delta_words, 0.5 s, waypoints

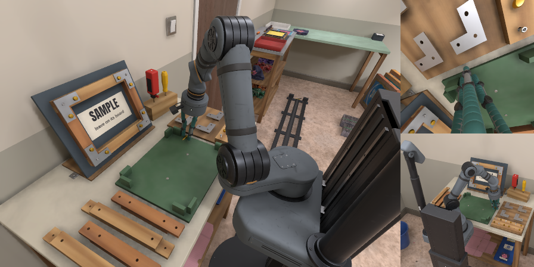R -16 565 709, -11 99 9, 97 13 -18, 23. Base. Camera 582, 4 62 79, 100 -7 0

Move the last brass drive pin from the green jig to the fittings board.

R up 3 tipaway 0 close 9 B500500500
